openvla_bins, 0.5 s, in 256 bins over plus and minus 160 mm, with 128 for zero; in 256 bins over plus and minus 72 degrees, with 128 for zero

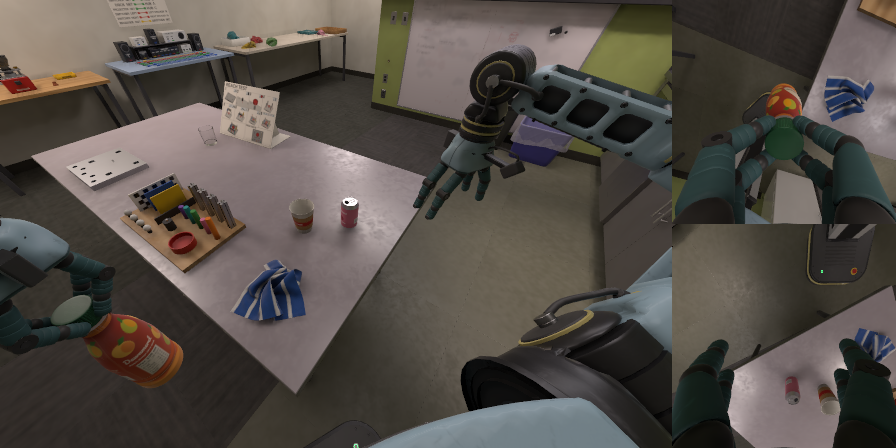R 234 -52 493, 0 71 70, -90 30 -31, 112, tips 19 -66 131, 19 66 131, -19 66 131, -19 -66 131. L -308 107 287, 0 71 70, 28 -67 68, 16, tips 19 16 130, 19 -16 130, -19 -12 130, -19 12 130. Base. Camera 1425, 0 -71 -70

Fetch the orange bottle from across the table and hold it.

128 128 128 128 128 128 255 128 128 128 128 128 128 128 128 128 128 128 128 128 128 128 128 128 128 1 128 128 128 128 128 128 128 128 128 128 128 128 128 145 127
